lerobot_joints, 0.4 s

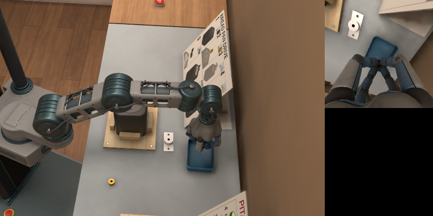R joints -1 -22 52 49 0 80 22, 703 201 100, 0 0 -100, 100 1 0, 16, tips 0 -18 157, 18 0 157, 0 18 157, -17 0 158. Torso joints 510. Base. Camera 860 -593 1360, -22 56 -80, 91 41 3
{"j1.pos": -0.8, "j2.pos": -21.7, "j3.pos": 51.6, "j4.pos": 48.6, "j5.pos": -0.5, "j6.pos": 79.8, "j7.pos": 22.2, "grip.pos": 10, "thumb_x.pos": 0.0, "thumb_y.pos": -17.8, "thumb_z.pos": 157.0, "index_x.pos": 17.9, "index_y.pos": 0.0, "index_z.pos": 157.5, "middle_x.pos": 0.0, "middle_y.pos": 17.6, "middle_z.pos": 157.3, "ring_x.pos": -17.3, "ring_y.pos": 0.0, "ring_z.pos": 157.7, "t1.pos": 510.2, "forward.pos": 0.0, "left.pos": 0.0, "turn_left.pos": 0.0}

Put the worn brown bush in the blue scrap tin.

{"j1.pos": 1.3, "j2.pos": -24.5, "j3.pos": 54.8, "j4.pos": 53.1, "j5.pos": -0.3, "j6.pos": 72.0, "j7.pos": 22.1, "grip.pos": 1, "thumb_x.pos": 0.0, "thumb_y.pos": -11.7, "thumb_z.pos": 154.4, "index_x.pos": 4.9, "index_y.pos": 1.0, "index_z.pos": 151.4, "middle_x.pos": -2.0, "middle_y.pos": 4.7, "middle_z.pos": 150.9, "ring_x.pos": -4.3, "ring_y.pos": 1.0, "ring_z.pos": 151.2, "t1.pos": 510.3, "forward.pos": 0.0, "left.pos": 0.0, "turn_left.pos": 0.0}
